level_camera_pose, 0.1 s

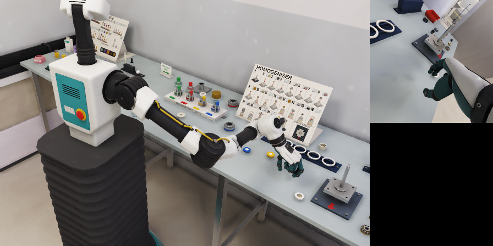R 441 942 1091, -1 100 0, 86 1 -52, 44, tips 15 17 124, 24 76 125, 7 77 125, -9 41 66, -22 39 59. Base. Camera 1017, 1 55 84, 100 -2 0
R610735523499600500586501448044t500500500i500500500m500500500r500500500l500500500 B500500500

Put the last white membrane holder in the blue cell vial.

R617738508500600500583500444044l500501500
